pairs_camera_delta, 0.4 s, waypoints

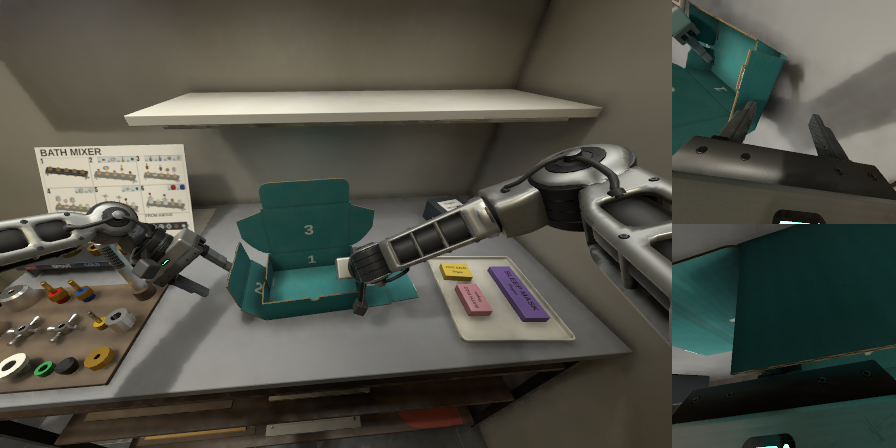R 48 122 603, -8 25 96, -99 9 -11, 2. L -266 123 498, 56 60 57, -76 64 8, 74. Base. Head -8 38. Camera 1292, 0 -79 -62

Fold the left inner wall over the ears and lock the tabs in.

R: position x=-1 y=+6 z=+2 rotation rx=-0.1 ry=-0.5 rz=-0.2 grip=-2 | L: position x=+47 y=+3 z=+12 rotation rx=+3.8 ry=+5.4 rz=-1.6 grip=+10 | base forward=+0 left=+0 turn_left=+0.0 | head pan=+0.4 tilt=-0.5
